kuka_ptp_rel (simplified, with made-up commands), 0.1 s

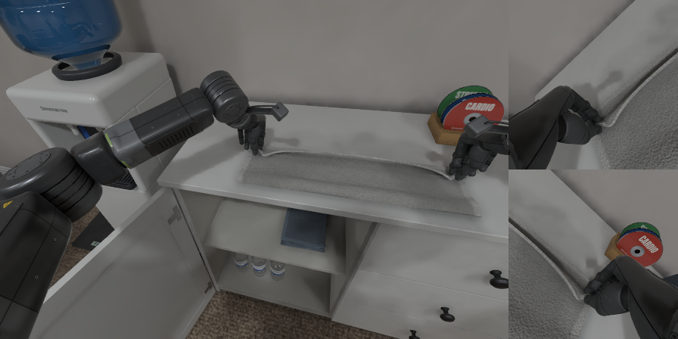R joints 110 48 -99 79 77 -54 32, 682 -291 394, 0 0 -100, 100 9 0, 0, tips 15 38 125, 22 52 126, 3 50 125, -13 47 122, -28 49 109. L joints 94 35 -74 82 57 -72 42, 681 171 392, 0 0 -100, -100 9 0, 0, tips 15 -39 125, 21 -54 126, 5 -53 127, -13 -47 122, -27 -50 110. Torso joints 145. Camera 196 23 790, 70 23 -68, 26 -96 -6

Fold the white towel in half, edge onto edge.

R: PTP_REL {A1 -0.07, A2 -0.21, A3 0.05, A4 -0.41, A5 0.12, A6 0.05, A7 -0.23}
R: GRIP(5.7)
R: SET_thumb({thumb_x -2.0, thumb_y -25.9, thumb_z 7.0})
R: SET_index({index_x -0.2, index_y 20.2, index_z 3.1})
R: SET_middle({middle_x 0.4, middle_y 10.2, middle_z 1.0})
R: SET_ring({ring_x -1.0, ring_y 15.3, ring_z 0.0})
R: SET_little({little_x -0.1, little_y 12.3, little_z 0.0})
L: PTP_REL {A1 0.24, A2 -0.20, A3 -0.35, A4 -0.46, A5 0.20, A6 0.27, A7 -0.08}
L: GRIP(7.7)
L: SET_thumb({thumb_x -1.2, thumb_y 26.0, thumb_z 6.0})
L: SET_index({index_x 1.0, index_y -20.0, index_z 3.0})
L: SET_middle({middle_x -0.1, middle_y -14.0, middle_z 2.0})
L: SET_ring({ring_x -2.0, ring_y -18.5, ring_z 1.2})
L: SET_little({little_x 0.8, little_y -13.3, little_z 0.0})
